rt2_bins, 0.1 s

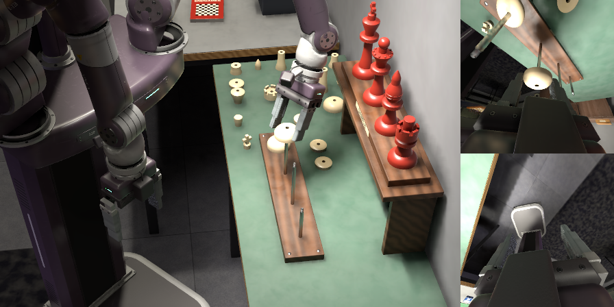R 315 -152 202, 0 0 -100, 0 -100 0, 94. L 353 277 155, -4 -42 -91, 99 -10 0, 57. Base. Camera 1049 -726 1163, -49 57 -66, 77 64 -2

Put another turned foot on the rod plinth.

0 128 128 128 128 128 128 0 128 128 120 128 128 128 117 128 128 128
